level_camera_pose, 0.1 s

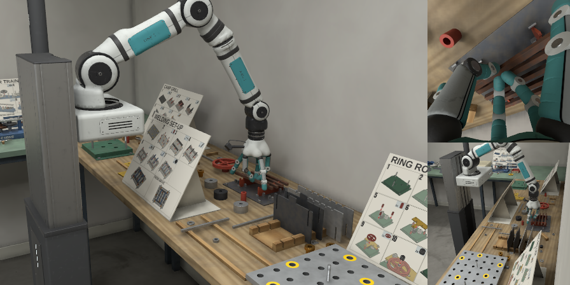R 153 591 1633, 0 100 0, 83 0 55, 6, tips 0 -11 145, 96 -31 142, 7 9 146, -6 9 146, -89 -29 145. Base. Camera 654, 0 27 96, 100 -1 0
R538648658500600500583500555006t500500500i500500500m500500500r500500500l500500500 B500500500

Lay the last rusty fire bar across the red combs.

R538648658499600501584500554000t502520486m492482487r506485491l499500499
